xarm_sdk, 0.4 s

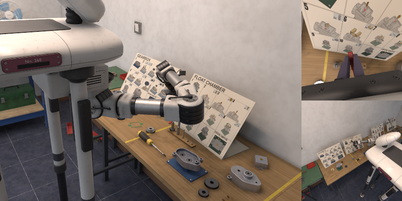R 713 -4 175, 50 -19 -84, 26 -90 36, 11. Base. Camera -163 -848 753, 56 71 -43, 80 -60 6
arm.set_servo_cartesian([713.3, -3.9, 174.9, 157.0, -23.4, 25.7])
arm.set_gripper_position(83)
base.move(0.0, 0.0, 0.0)

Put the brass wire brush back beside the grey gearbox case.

arm.set_servo_cartesian([705.0, -92.0, 153.7, 171.8, -23.2, -13.1])
arm.set_gripper_position(0)
